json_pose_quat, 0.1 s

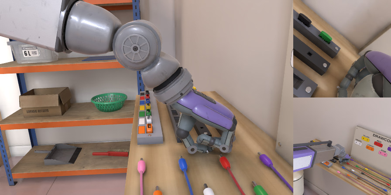R 757 134 -6, -1 1 -100, 97 22 0, 0, tips 18 40 103, 20 53 102, 7 34 79, -8 30 72, -17 31 64. Base. Camera 740 -242 212, -22 94 -28, 98 21 -5
{"arm": {"position": [0.757, 0.134, -0.006], "rotation": [0.005, -0.623, -0.782, -0.002], "gripper": 0.000, "thumb": [0.018, 0.040, 0.103], "index": [0.020, 0.053, 0.102], "middle": [0.007, 0.034, 0.079], "ring": [-0.008, 0.030, 0.072], "little": [-0.017, 0.031, 0.064]}, "base": [0.000, 0.000, 0.000]}

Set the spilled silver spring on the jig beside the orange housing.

{"arm": {"position": [0.757, 0.134, 0.001], "index": [0.020, 0.051, 0.101], "middle": [0.007, 0.034, 0.078], "ring": [-0.008, 0.029, 0.071], "little": [-0.017, 0.031, 0.065]}}
